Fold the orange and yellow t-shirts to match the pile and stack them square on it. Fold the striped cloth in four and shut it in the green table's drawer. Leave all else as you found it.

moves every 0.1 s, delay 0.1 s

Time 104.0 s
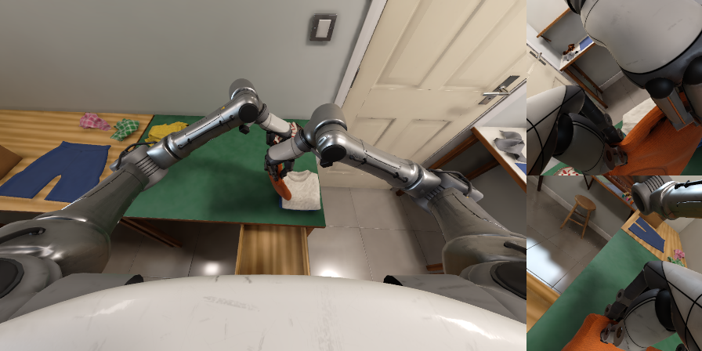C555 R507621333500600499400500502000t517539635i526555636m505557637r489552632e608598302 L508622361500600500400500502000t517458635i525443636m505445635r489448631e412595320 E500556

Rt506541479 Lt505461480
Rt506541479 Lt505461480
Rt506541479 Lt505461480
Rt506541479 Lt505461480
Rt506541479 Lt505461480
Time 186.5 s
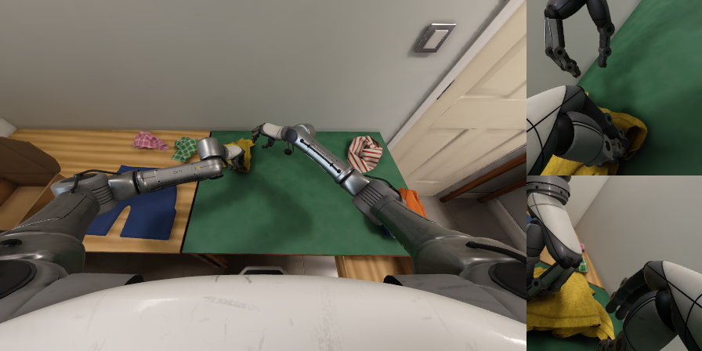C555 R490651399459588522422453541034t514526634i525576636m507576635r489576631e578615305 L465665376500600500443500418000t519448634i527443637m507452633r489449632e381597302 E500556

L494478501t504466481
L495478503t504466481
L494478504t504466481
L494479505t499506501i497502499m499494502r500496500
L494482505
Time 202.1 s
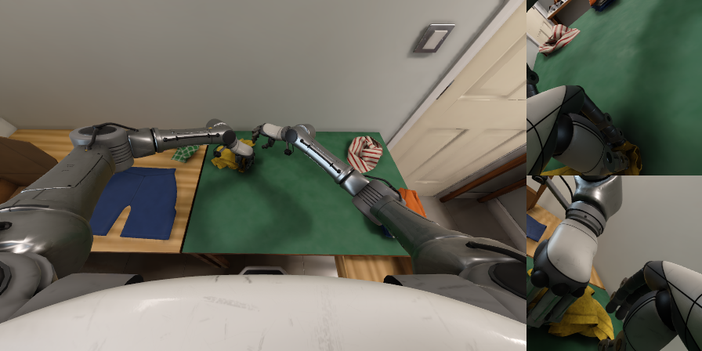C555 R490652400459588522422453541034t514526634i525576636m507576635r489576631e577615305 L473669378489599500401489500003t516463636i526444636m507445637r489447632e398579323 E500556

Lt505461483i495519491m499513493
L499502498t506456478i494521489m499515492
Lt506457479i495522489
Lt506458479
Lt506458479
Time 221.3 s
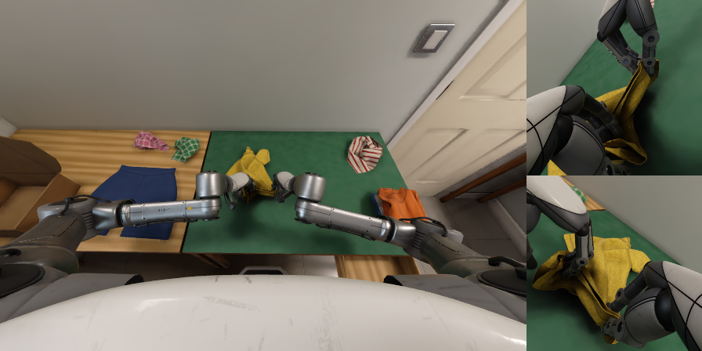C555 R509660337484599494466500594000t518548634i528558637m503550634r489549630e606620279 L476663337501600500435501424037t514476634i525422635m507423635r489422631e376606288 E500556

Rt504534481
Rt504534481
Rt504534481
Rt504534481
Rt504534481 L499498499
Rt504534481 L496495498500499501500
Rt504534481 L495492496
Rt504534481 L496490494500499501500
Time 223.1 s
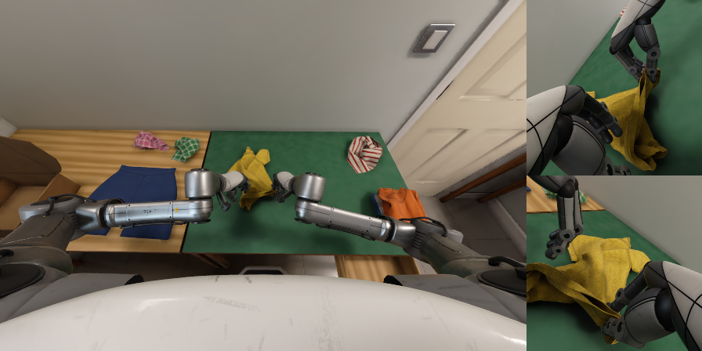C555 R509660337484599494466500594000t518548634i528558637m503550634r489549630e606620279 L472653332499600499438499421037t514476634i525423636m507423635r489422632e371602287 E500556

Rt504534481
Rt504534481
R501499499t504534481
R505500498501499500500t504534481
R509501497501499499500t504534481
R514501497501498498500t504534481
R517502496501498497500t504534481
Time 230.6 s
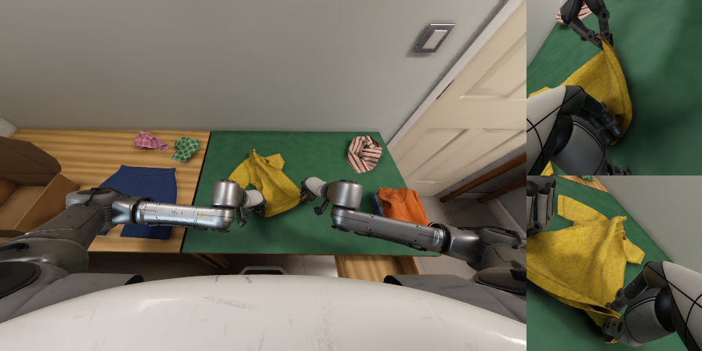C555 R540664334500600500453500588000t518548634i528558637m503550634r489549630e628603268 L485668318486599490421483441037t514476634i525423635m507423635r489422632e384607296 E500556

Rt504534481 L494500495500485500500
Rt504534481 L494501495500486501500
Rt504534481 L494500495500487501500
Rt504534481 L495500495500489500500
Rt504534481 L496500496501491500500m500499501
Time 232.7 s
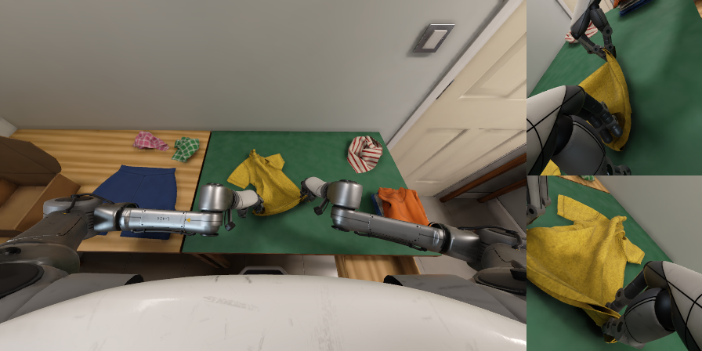C555 R540664334500600500453500588000t518548634i528558637m503550634r489549630e628603268 L483665318497600498414496449037t514476634i525423635m507423635r489422632e377605290 E500556

Rt504534481 L502504503502512495500
Rt504534481 L502507502502510496500
Rt504534481 L501509501501508496500
Rt504534481 L500506501
Rt504534481
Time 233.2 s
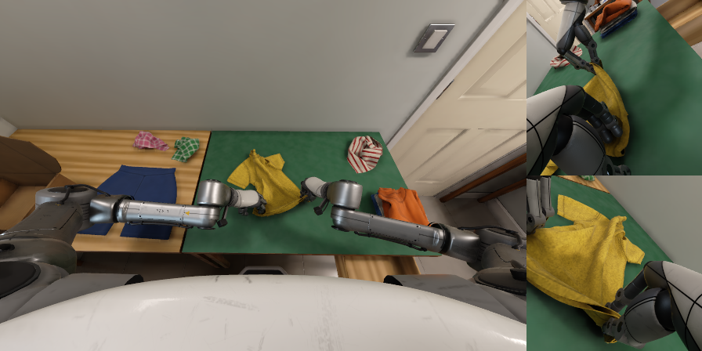C555 R540664334500600500453500588000t518548634i528558637m503550634r489549630e628603268 L485668320504600501405504469037t514476634i525423635m507423635r489422632e375600294 E500556

Rt504534481
Rt504534481
Rt504534481
Rt504534481 L501497499501501500500
Rt504534481 L502494499501502500500
Rt504534481 L504493499501503500500
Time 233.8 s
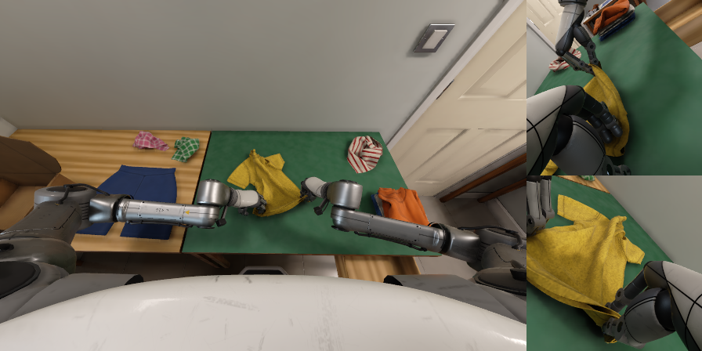C555 R540664334500600500453500588000t518548634i528558637m503550634r489549630e628603268 L485668320505600502405505470037t514476634i525423635m507423635r489422632e375599294 E500556

Rt504534481 L505495499501503500500
Rt504534481 L506498500500503499500
Rt504534481 L506501501500504498500
Rt504534481 L505503500
Rt504534481 L503505499
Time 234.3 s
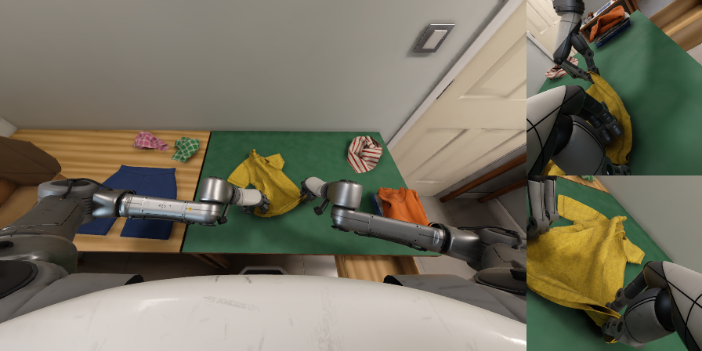C555 R540664334500600500453500588000t518548634i528558637m503550634r489549630e628603268 L488667320507600502403507476037t514476634i525423635m507423635r489422632e376598297 E500556

Rt504534481
Rt504534481
Rt504534481
Rt504534481
Rt504534481
Rt504534481 L499501499
Rt504534481 L500502499
Rt504534481 L500502499
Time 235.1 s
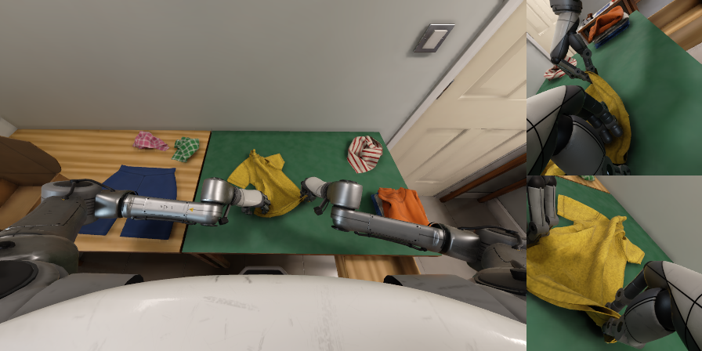C555 R540664334500600500453500588000t518548634i528558637m503550634r489549630e628603268 L488669320507600502403507476037t514476634i525423635m507423635r489422632e377599297 E500556

Rt504534481 L500502499
Rt504534481 Lt500499500
Rt504534481
Rt504534481 L500501499
Rt504534481
Rt504534481 Lt500499500
Rt504534481
Rt504534481
Rt504534481
Rt504534481 Lt500498500i500502500r500502500
Rt504534481 L501501500t501495500i500505500m500504500r500505500
Rt504534481 L501501500501500499500i500505500r500505500
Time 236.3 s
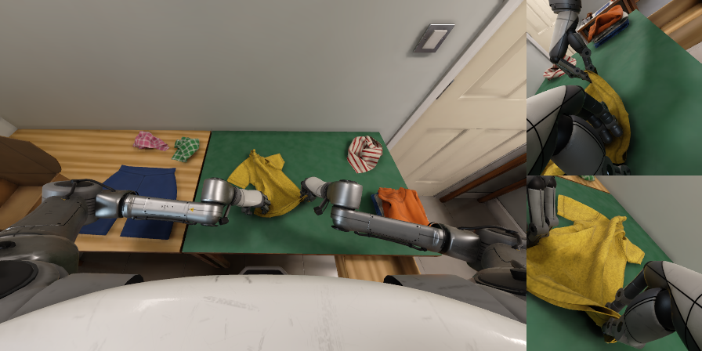C555 R540664334500600500453500588000t518548634i528558637m503550634r489549630e628603268 L488669320507600502403507476037t514476634i525424635m507423635r489423631e377599297 E500556

Rt504534481 L502501500501500498500t501495500i500505500m500504501r500506500
Rt504534481 L502501499t501496500i500505500m500504501r500506500
Rt504534481 L503501499500500498500t501495500i500505500m500505500r500506500
Rt504534481 L503501500501500497500t501495500i500505500m500506500r500506500
Rt504534481 L503501500t501495500i500505500m500506500r500506500
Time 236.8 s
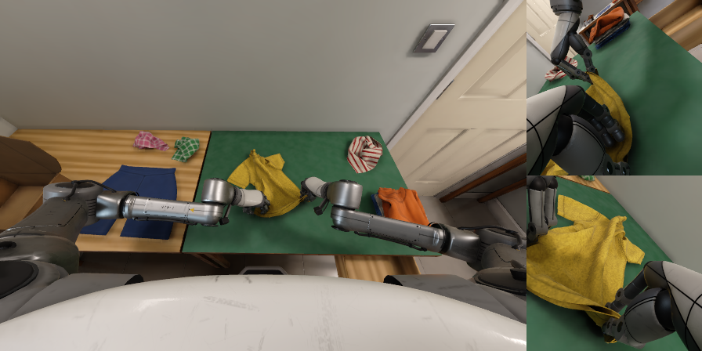C555 R540664334500600500453500588000t518548634i528558637m503550634r489549630e628603268 L489669321508600502403509477025t515472634i525432636m507430636r489432632e378600297 E500556

Rt504534481 L502501500501500498500t501495500i500506500m500505500r500506500
Rt504534481 L502501499500500498500t501494500i500506500m500506500r500506500
Rt504534481 L502501499500500498500t501494500i500506500m500506500r500506500
Rt504534481 L502502499500500498500t501494500i500506500m500506500r500506500
Rt504534481 L502501500501500498500t501494500i500506500m500506500r500506500
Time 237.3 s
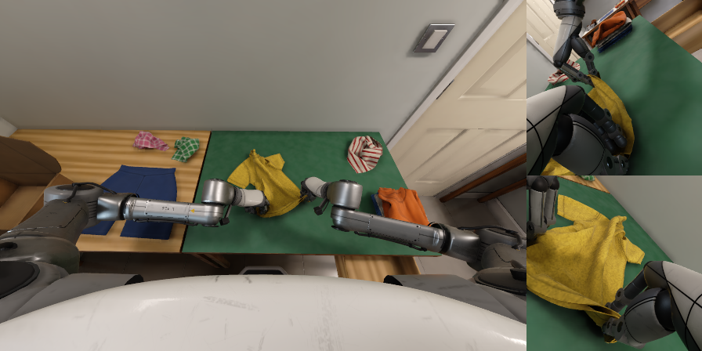C555 R540664334500600500453500588000t518548634i528558637m503550634r489549630e628603268 L491669321512599503403512477009t516465635i525441636m507439636r489442632e378601296 E500556

Rt504534481 L502502500t501494500i500507499m500506500r500505499
Rt504534481 L501502499t501494500m500506500
Rt504534481 Lt501494500m500505499
Rt504534481 Lt501492499
Rt504534481 L500502499t502491499
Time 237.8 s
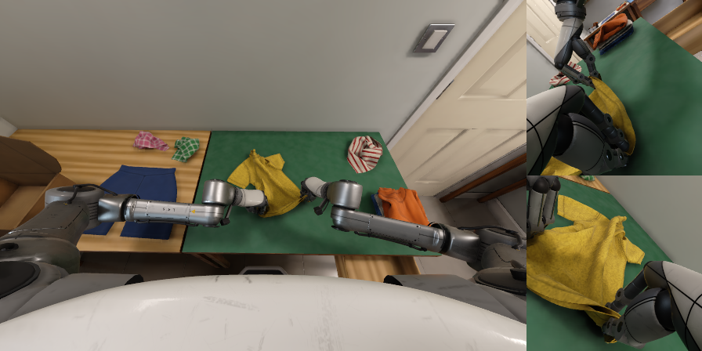C555 R540664334500600500453500588000t518548634i528558637m503550634r489549630e628603268 L491669321513599504404514477000t517460636i526446636m507448636r489448631e378602295 E500556

Rt504534481 Lt502483494i497508497m499505498
Rt504534481 L500502499t504469486i495515493m499509495
Rt504534481 L500501499t506459478i492523489m499511494
Rt504534481 Lt505463479m499511493
Rt504534481 Lt504469482i491519490
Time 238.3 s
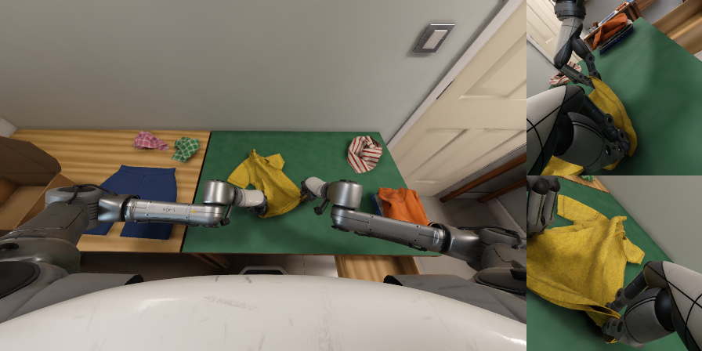C555 R540664334500600500453500588000t518548634i528558637m503550634r489549630e628603268 L491669321513599504404514477000t519448632i528448635m506451634r489449631e378602295 E500556

Rt504534481 Lt503472483m500502498
Rt504534481 Lt503472483i491522489
Rt504534481 Lt503473484m500500501
Rt504534481 Lt503473484
Rt504534481 Lt503473484m500501500
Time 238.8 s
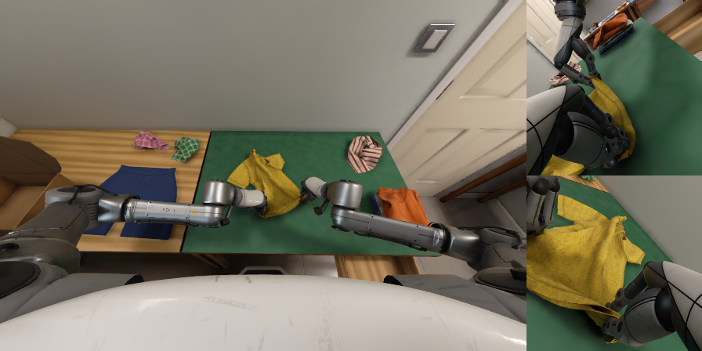C555 R540664334500600500453500588000t518548634i528558637m503550634r489549630e628603268 L491669321513599504404514477000t520444631i528444636m506458630r489449631e378602295 E500556

R499498499t504534481 L499497500500499500500t503473483
R497494498t504534481 L498492501499497500500t503473483
R496489497500499500500t504534481 L496487501499495501500t503473484
R495486496t504534481 L496483502499494502500t503473484
R495485496t504534481 L496481502499493502500t503473484
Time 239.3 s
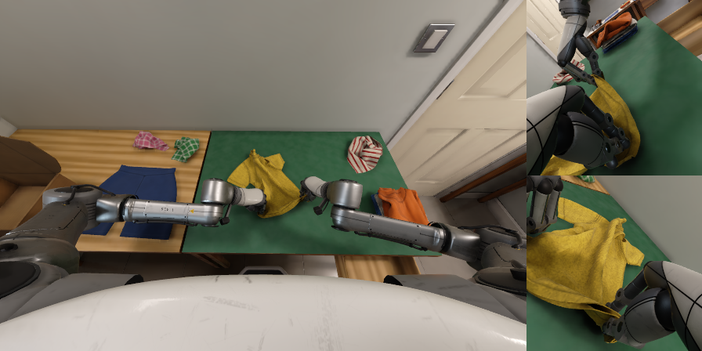C555 R539662333499600500453500588000t518548634i528558637m503550634r489549630e628603268 L490666322513599503405513473000t520444631i528444636m505459630r489449631e377601294 E500556

R493483495500499500500t504534481 L495479503499492502500t503473484
R493483495t504534481 L494478503499492502500t498510503i497501499m501486505r500496500
R493483495500499500500t504534481 L495478503499492502500
R494483496500499499500t504534481 L495479503500492502500t498509502i498501500
R494483496t504534481 L495480503500493503500t500499498i498507498m501497501
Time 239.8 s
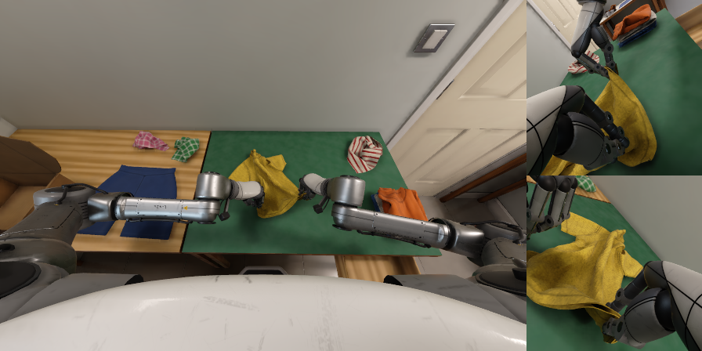C555 R536654331499600500452500588000t518548634i528558637m503550634r489549630e628601271 L488656324509600503409509460000t519448633i527442636m506450633r489446631e375600294 E500556

R495485496500499500500t504534481 L496482502499494502500t500500499i498506498m500497502
R496488496500499500500t504534481 L497484502499495502500t500503500i498504499m500496502
R497491497t504534481 L497489501500496501500
Rt504534481 L499494500500498501500i499504499
Rt504534481
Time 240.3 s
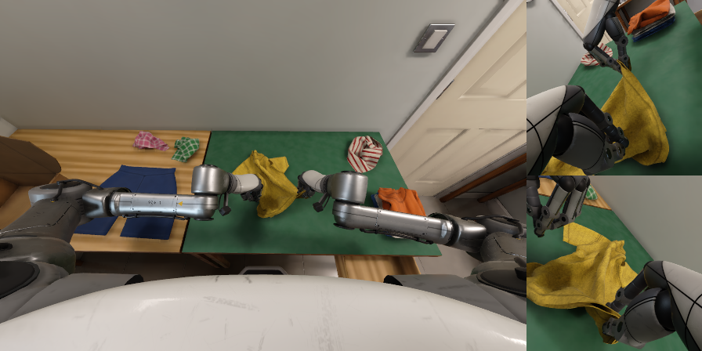C555 R534648330500600500450500587000t518548634i528558637m503550634r489549630e628600274 L486648325505600503413506451000t519450632i527442637m506451632r489445631e374598295 E500556

Rt504534481 Lt500502500i499503499
Rt504534481
Rt504534481 Lm500495503
Rt504534481 Lt500502500i500501500
R499499500t504534481
R499499501t504534481 L499499501 B498500500
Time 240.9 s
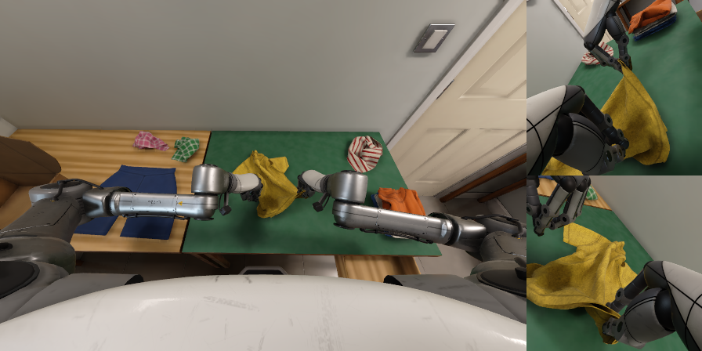C555 R534648330500600500450500587000t518548634i528558637m503550634r489549630e628600274 L486648325505600502413505450000t518452631i527443637m506450633r489445631e375597296 E500556

R500499502t504534481 L499499502 B497500500
R500499503t504534481 L500499503 B496500500
R500499504t504534481 L500499504 B495500500
R500499506t504534481 L500500506 B493500500
R500499507t504534481 L500499506 B492500500
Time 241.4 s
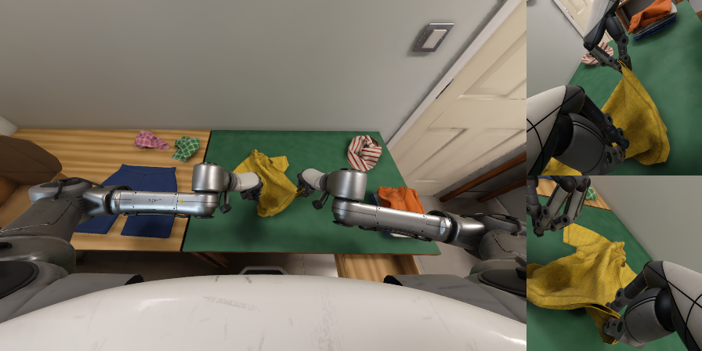C555 R533648332500600500450500587000t518548634i528558637m503550634r489549630e628600275 L486648327505600502413505450000t518453631i527443637m506447635r489445631e375597296 E500556

R500499507t504534481 L500499507 B492500500
R499499508t504534481 L500499508 B491500500
R499499510t504534481 L499500510m501500500 B489500500
R500499511t504534481e499495509 L500499511 B488500500
R500499510t504534481e499494509 L500499511 B488500499
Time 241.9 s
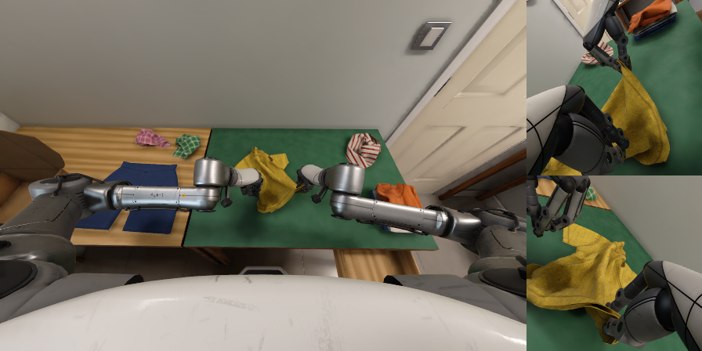C555 R533648336500600500450500587000t518548634i528558637m503550634r489549630e627599277 L486648331505600502413505450000t518453632i527443637m506446635r489445631e376595298 E500556

R500499511t504534481 L500499512 B487500499
R500500513t504534481 L499499513 B486500500
R500499514t504534481 L499499513i499502499 B485500500
R500498514t504534481 L499499514 B484500500
R500499515t504534481 L500499515 B484501500
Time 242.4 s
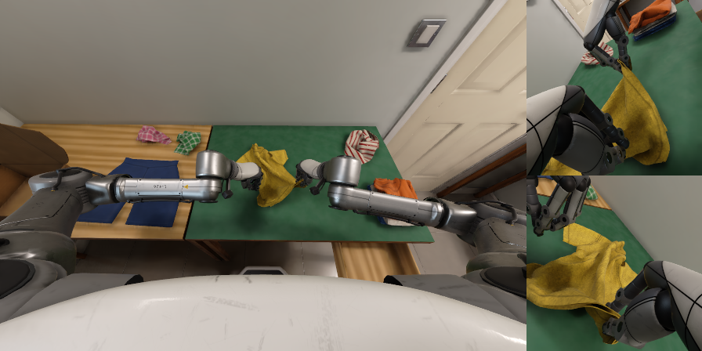C555 R533648343500600500450500587000t518548634i528558637m503550634r489549630e626597282 L486648338505600502413505450000t518453632i527444636m507446635r489445631e376593301 E500556

R500499515t504534481 L500499515t500499500 B483501500
R499499516t504534481 L500499516 B483500500
R499499516t504534481 L499499516e504491510 B482500500
R500499517t504534481 L500498516 B482500500
R500499517t504534481 L500499517 B482500499
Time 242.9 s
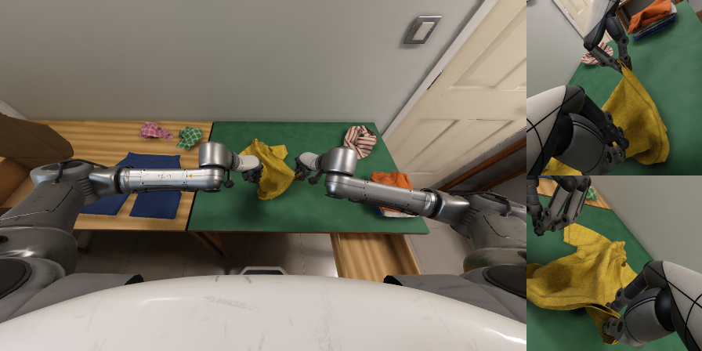C555 R533648351500600500450500587000t518548634i528558637m503550634r489549630e624596286 L486648346505600502413505450000t518453632i527443636m507446635r489445631e378589305 E500556

R500498516t504534481 L500499517 B482500500
R500498517t504534481 L500499517 B482500500
R500499517t504534481 L499499517 B482500500
R500499517t504534481 L500499516 B482500499
R500499517t504534481 L500499517 B482500500
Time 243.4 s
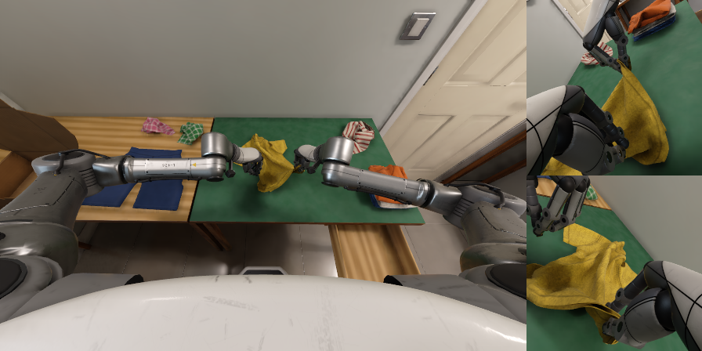C555 R533648360500600500450500587000t518548634i528558637m503550634r489549630e621595291 L486648355505600502413505450000t518453632i527443636m507446635r489445631e381586309 E500556

R499498516t504534481 L500499516 B482500500
R500499515t504534481 L500499516 B482500500
R500499515t504534481 L499499515 B483500499
R500499515t504534481e495495511 L499499515 B483500500
R500499515t504534481 L500498515 B484501500
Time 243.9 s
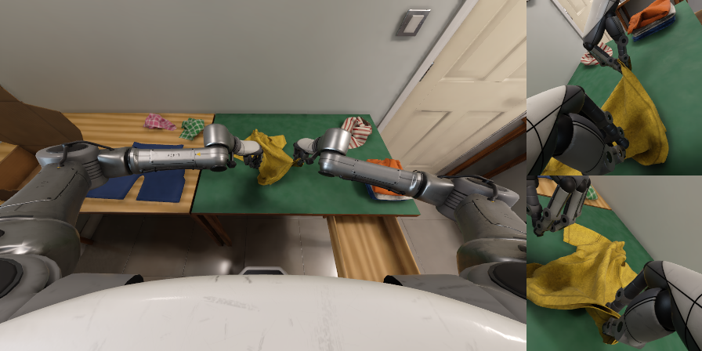C555 R533648369500600500450500587000t518548634i528558637m503550634r489549630e619594296 L486648364505600502413505450000t518453632i527443636m507446635r489445631e383583313 E500556

R500499514t504534481 L500499514 B485501500
R499499513t504534481 L499499512 B486500500
R499498513t504534481 L499499512 B486500500
R500498512t504534481 L501498512 B486500500
R501499511t504534481 L500499511 B487500499
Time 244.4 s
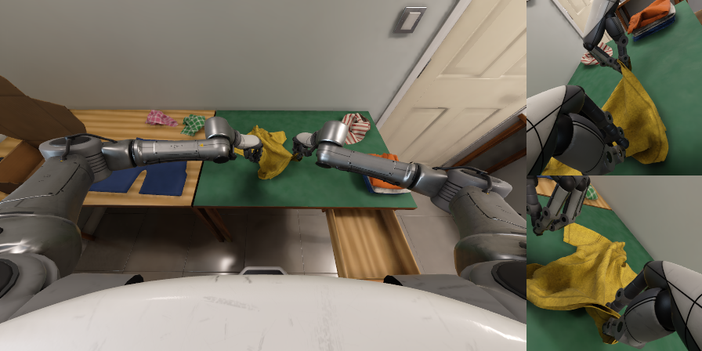C555 R533647377500600500450500587000t518548634i528558637m503550634r489549630e616591300 L486647372505600502413505450000t518453632i527443636m507446635r489445631e386580316 E500556

R500498510t504534481 L499499509 B489500500
R500499509t504534481 L500499509 B490500500
R499499508t504534481 L500499509 B491500500
R499500507t504534481 L499500507e505495505 B492500500
R500499505t504534481 L500499505e504495504 B493500500
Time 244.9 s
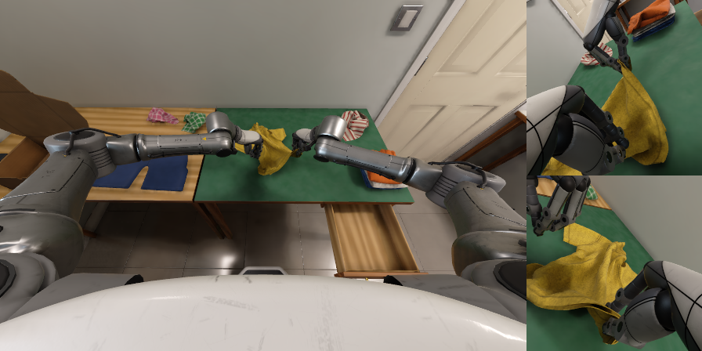C555 R534648382500600500450500587000t518548634i528558637m503550634r489549630e614591303 L486647377505600502413505450000t518453632i527443636m507446635r489445631e389579318 E500556

R499499504t504534481 L500499504e505497504 B494500500
R500498503t504534481 L500498503e504498503 B495500500
R500498503t504534481 L500499502e503499502 B496500500
Rt504534481 L500499502e503499502
Rt504534481 Le503500502
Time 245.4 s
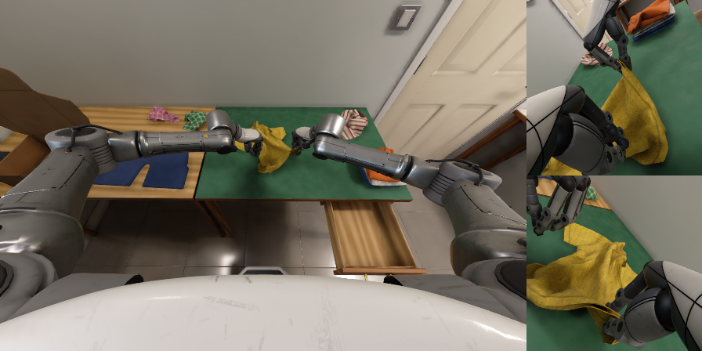C555 R533648385500600500450500587000t518548634i528558637m503550634r489549630e613590304 L486648380505600502413505450000t518453632i527443636m507446635r489445631e390577320 E500556

Rt504534481
Rt504534481
R500499499t504534481
Rt504534481
Rt504534481
Rt504534481
Rt504534481 Li499503500
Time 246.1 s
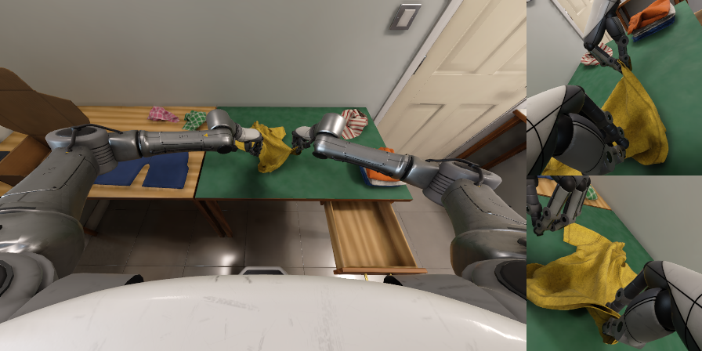C555 R534648385500600500450500587000t518548634i528558637m503550634r489549630e613590304 L486647380505600502413505450000t518453632i527443636m507446635r489445631e390577320 E500556

Rt504534481
Rt504534481
Rt504534481 Lt500499500
Rt504534481
Rt504534481 Li500499500
Rt504534481 L500501497500500501500t500502500i500498500m500498500r500497501
Rt504534481 L500503494499499502500t498512501i501489502m500488501r500490501
Rt504534481 L500505491498498503500t496521501i502481501m501482502r500482501
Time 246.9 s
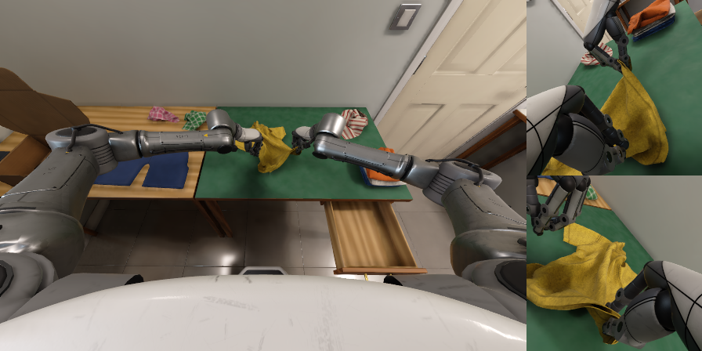C555 R534648385500600500450500587000t518548634i528558637m503550634r489549630e613590304 L486648380504600502413505450000t518454632i526445636m507446635r489444631e390577320 E500556

Rt504534481 L500507489498498503500t497520500i501479501m500482500r500486500
Rt504534481 L501509489498498504500t498512500i500485499m499488499r500490499
Rt504534481 L501510490498498505500i498493498m499494499r500494499
Rt504534481 L501512492497497505500
Rt504534481 L502513493497497505500i499500499
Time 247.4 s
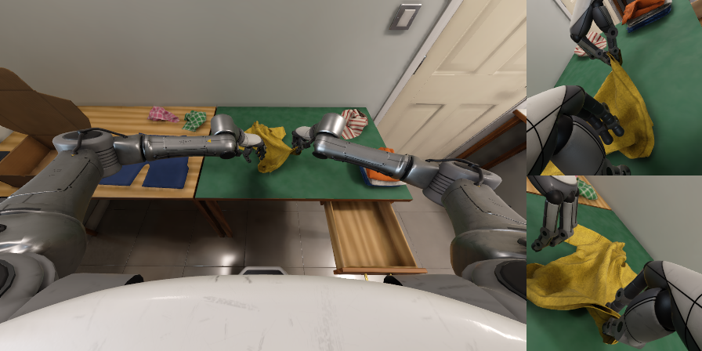C555 R534648385500600500450500587000t518548634i528558637m503550634r489549630e613590304 L486652376498600499415497447038t514477633i526422637m506424635r489425631e391580319 E500556

Rt504534481 L502514495497498504500t500499501
Rt504534481 L501515496498498504500
Rt504534481 L501516497498498503500i500501500
Rt504534481 L501516498498498503500t500499500
Rt504534481 L501514499499499503500
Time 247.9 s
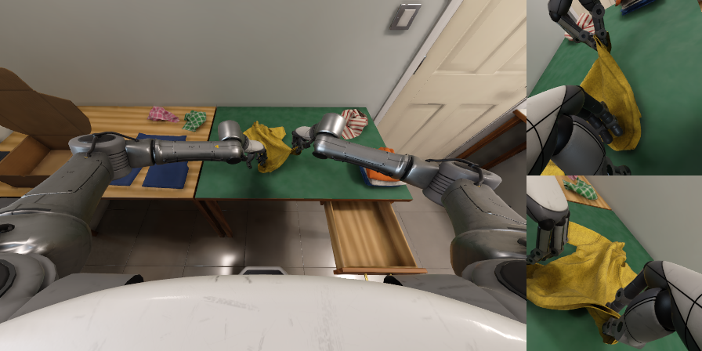C555 R533648385500600500450500587000t518548634i528558637m503550634r489549630e612590304 L486660373491599493418489444037t514476634i525422636m506423635r489423631e396584320 E500556

Rt504534481 L501513498
Rt504534481 L500511499
Rt504534481 L499509499
Rt504534481 L499505499
Rt504534481
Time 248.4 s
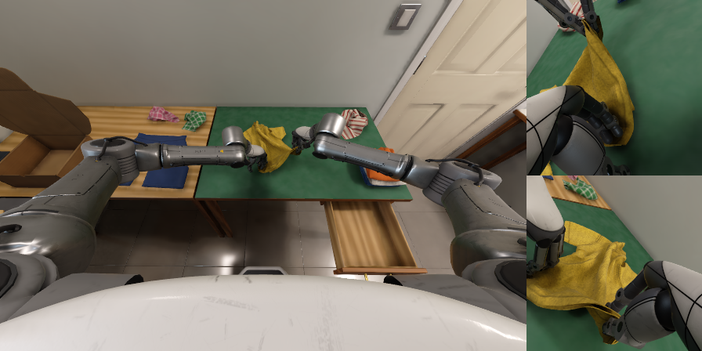C555 R533648385500600500450500587000t518548634i528558637m503550634r489549630e612590304 L487667373488599492419486443037t514476634i525423636m506423635r489423631e399587320 E500556

Rt504534481 L500500499
Rt504534481
Rt504534481
Rt504534481
Rt504534481
Rt504534481 L499500499
Rt504534481
Rt504534481 L499501499
Rt504534481 L500501498
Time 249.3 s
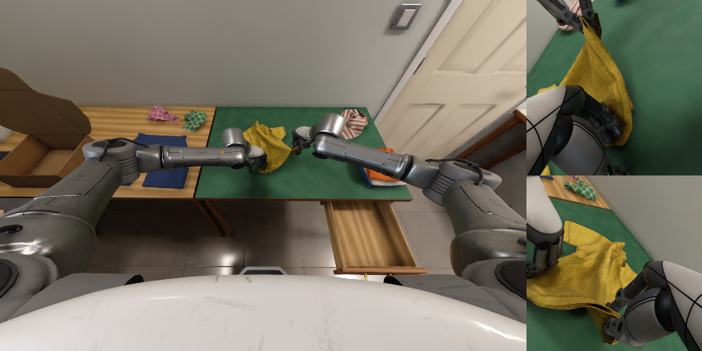C555 R533648385500600500450500587000t518548634i528558637m503550634r489549630e612590304 L486668373488599492419486443037t514476634i525423636m506423635r489423631e399588320 E500556

Rt504534481 L500502498
Rt504534481 L499502498
Rt504534481 Li499499500
Rt504534481
Rt504534481
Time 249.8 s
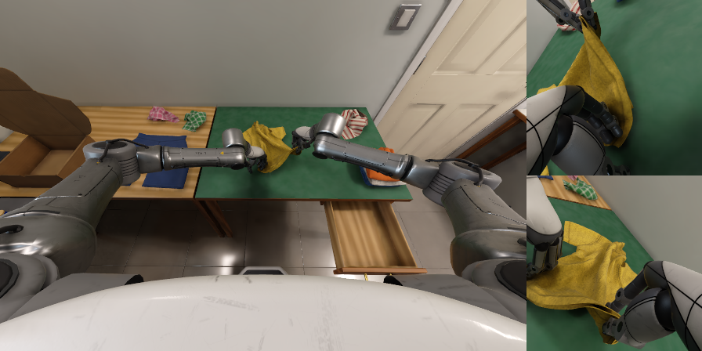C555 R533648385500600500450500587000t518548634i528558637m503550634r489549630e612590304 L487668373489599493419487443036t514476634i525423635m506423635r489423631e399588320 E500556

Rt504534481
Rt504534481 Li500499500
R499499497t504534481 L497501497500499500500
R498500493t504534481 L495501494500497500500
R497501489t504534481 L493501490499496501500
R496501486t504534481 L492501488499495501500i501500500
R496501485t504534481 L491501486500494501500
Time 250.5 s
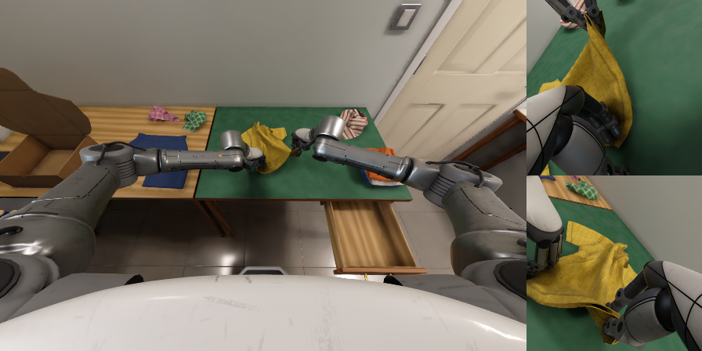C555 R533648382500600500450500587000t518548634i528558637m503550634r489549630e613591303 L485668371489599492421486440037t514476634i524422635m506423635r489423631e397589318 E500556

R495501484t504534481 L491500485500494500500
R495501483t504534481 L490500484499494500500
R494501482t504534481 L490500483499494500500
R494502482t504534481 L490500482500493501500
R494502481t504534481 L491501480500492501500i500500501
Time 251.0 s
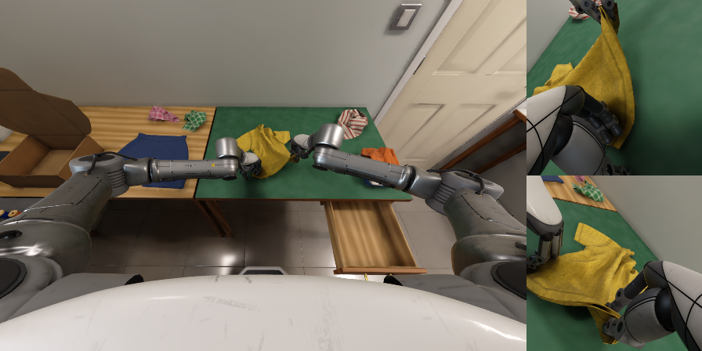C555 R530649373500600500451500587000t518548634i528558637m503550634r489549630e615595299 L480668363490599490429486431037t514476634i525423635m506423635r489423631e390594311 E500556

R494501481500499500500t504534481 L492500480499492501500
R494502480t504534481 L492500480499492501500
R494502481t504534481 L493500479500493500500i499501500
R494502481t504534481 L493500479500493500500
R494501481t504534481 L493500479500493501500
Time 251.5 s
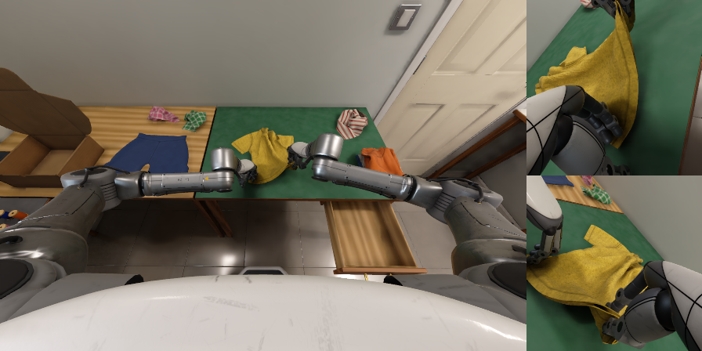C555 R527650364500600500450500587000t518548634i528558637m503550634r489549630e616598295 L477668353492599489439486422037t514476634i525423636m506423635r489423631e385599304 E500556

R494501481t504534481 L493501479499492501500
R494502482t504534481 L494501480499492500500
R494502483t504534481 L494502480500493500500
R494502484t504534481 L495501481500494501500i500501499
R494502484t504534481 L495500482500494501500
